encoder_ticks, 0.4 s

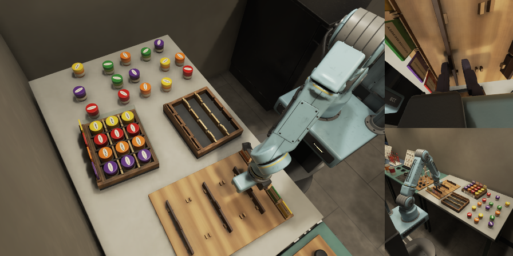R joints -13 39 2 113 -11 33 -77, 518 116 53, 0 0 -100, 100 -8 0, 23. Torso joints 529. Base. Camera 911 247 861, -36 -41 -84, -83 54 9
1902,2491,2068,3331,1925,2418,1170,23,529,0,0,2048

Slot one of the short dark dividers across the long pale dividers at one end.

1902,2521,2068,3327,1930,2387,1179,23,529,0,0,2048
